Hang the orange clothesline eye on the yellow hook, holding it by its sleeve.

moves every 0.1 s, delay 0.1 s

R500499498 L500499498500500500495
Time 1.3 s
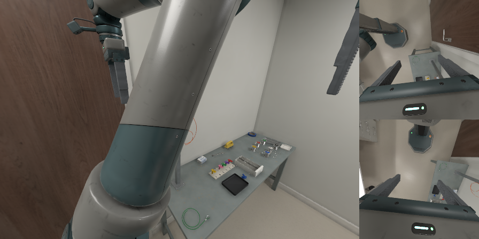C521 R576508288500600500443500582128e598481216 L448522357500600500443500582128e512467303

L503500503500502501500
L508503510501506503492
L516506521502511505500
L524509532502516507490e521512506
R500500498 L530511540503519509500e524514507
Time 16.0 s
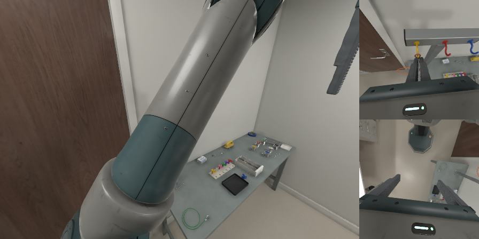C521 R576508288500600500443500582128e597481216 L487570422476577559581482557008e524475311

hold
hold
L499499498500500500528
hold
hold
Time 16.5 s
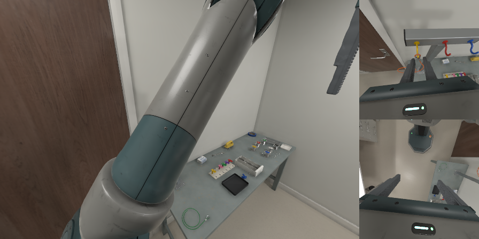C521 R576508288500600500443500582128e597481216 L487570422476577559581482557036e524475311

hold
L500497497500500500505
L503490492
L506481484500500500509
L510468474
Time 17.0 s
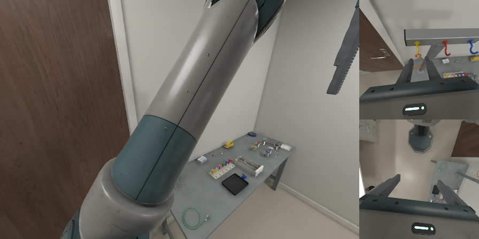C521 R576508288500600500443500582128e597481215 L487568420476577559581482557049e525475308

L511461468
L509467474e504493466
Le496493481
L501492493500500500510
L502487490
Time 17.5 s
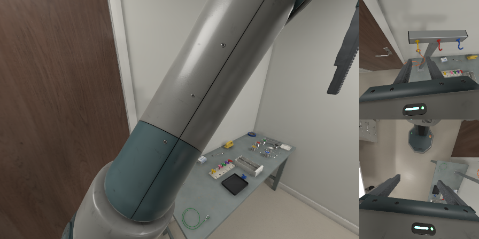C521 R576508288500600500443500582128e597481217 L491558413475577559581482556059e525472297

L507473480e501495470
L509468476e500494466
L507475479e495493476
Le491493490
L501492492500500500505
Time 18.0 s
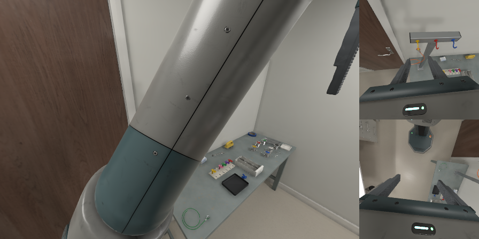C521 R576508288500600500443500582128e597481216 L493550406475577559581482556060e523470287

L503488491
L504484489e495496484
L504486489e496497487
Le496498493
hold
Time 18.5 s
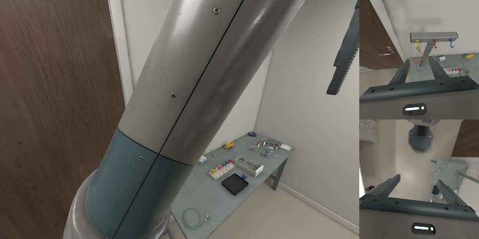C521 R576508288500600500443500582128e597481216 L495546403475577559581482556065e521468282

L499498497
hold
hold
hold
hold
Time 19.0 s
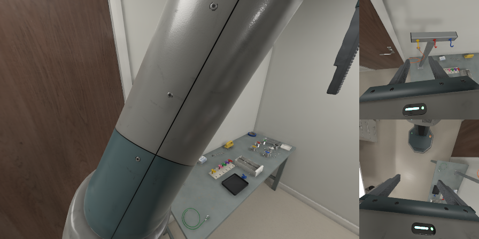C521 R576508288500600500443500582128e597481216 L495545403476577559581482556065e520467282

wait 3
L499499499
L499499500
hold
L499499499
hold
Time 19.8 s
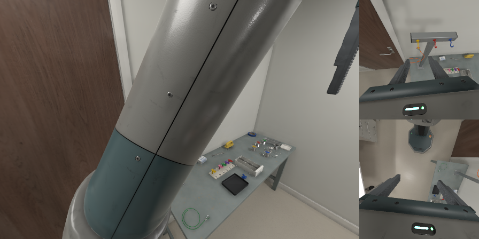C521 R576508288500600500443500582128e597481216 L495545403476577559581482556065e520467282

hold
hold
hold
hold
hold
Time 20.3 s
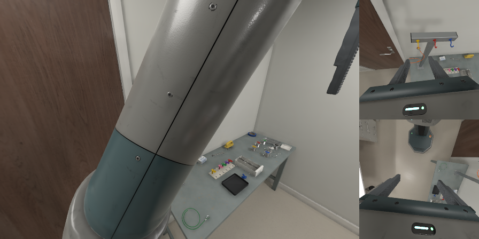C521 R576508288500600500443500582128e597481216 L495545403476577559581482556065e520467282

hold
hold
hold
hold
hold
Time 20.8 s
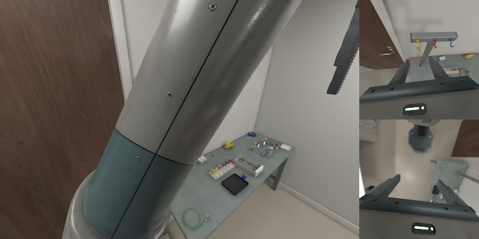C521 R576508288500600500443500582128e597481216 L495545403476577559581482556065e520467282

done
